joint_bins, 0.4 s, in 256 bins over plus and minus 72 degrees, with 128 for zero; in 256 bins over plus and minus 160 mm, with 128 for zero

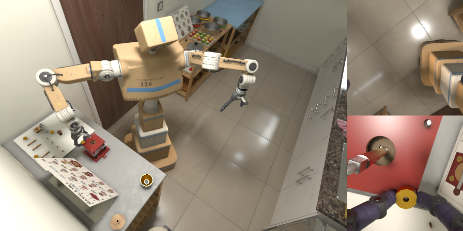R joints -3 97 -28 115 -59 -6 154, 209 -521 144, -1 0 -100, 74 -67 -1, 20, tips 0 -17 146, 0 19 147. L joints 126 -13 104 91 84 34 -76, 385 414 402, 0 0 -100, 0 -100 0, 126, tips 0 75 146, 0 -74 147. Torso joints 641. Base. Camera 955 -293 1305, -54 29 -79, 34 93 10

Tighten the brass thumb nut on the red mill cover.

116 131 134 128 135 129 44 52 128 123 129 128 135 129 128 128 128 129 128 127 128 255 128 128 128 128 128 128 130 128 128 128
